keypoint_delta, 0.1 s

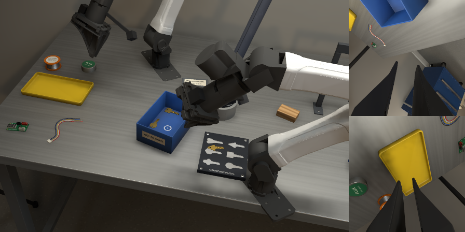R -205 660 1025, -42 88 -23, -30 -38 -88, 16. L 65 639 717, -68 72 16, 24 42 -87, 25. Camera 796, 3 66 75, 100 -5 0

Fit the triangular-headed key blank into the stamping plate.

R468497521498499501499503509 L510510530523514520533525509
